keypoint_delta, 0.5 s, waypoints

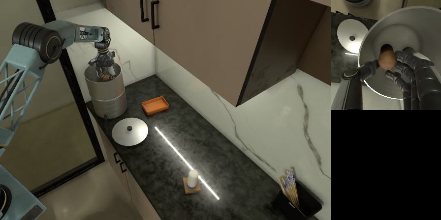R -341 838 1102, 0 100 1, -66 -1 75, 37, tips 0 -27 176, 30 31 179, 0 33 179, -30 9 174. Camera 1141, 1 72 70, 100 -1 0

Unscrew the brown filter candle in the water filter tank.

R491496507505500543496501452t500529488i500476493m500475493r500500500
